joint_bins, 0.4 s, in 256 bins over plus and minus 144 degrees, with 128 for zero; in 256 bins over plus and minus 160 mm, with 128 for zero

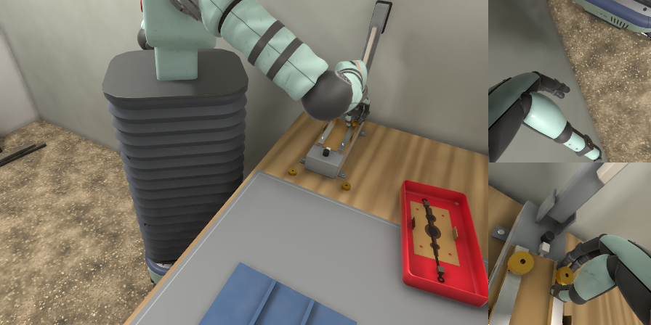R joints 48 46 -66 97 50 -59 61, 495 -135 838, -1 -1 -100, 91 42 -1, 28, tips 14 19 105, 21 60 106, 5 59 105. L joints -29 10 0 51 0 -31 0, -102 383 500, -68 30 -67, -70 0 71, 81, tips 13 10 103, 18 -89 104, 3 -89 105. Torso joints 310. Base. Camera -2 -906 1366, 15 75 -64, 98 -17 3

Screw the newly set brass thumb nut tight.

137 130 118 116 173 141 60 88 128 128 128 127 128 128 128 128 128 128 128 128 128 128 128 128 255 128 128 128 128 128 128 128 128 128 128 128 128 128
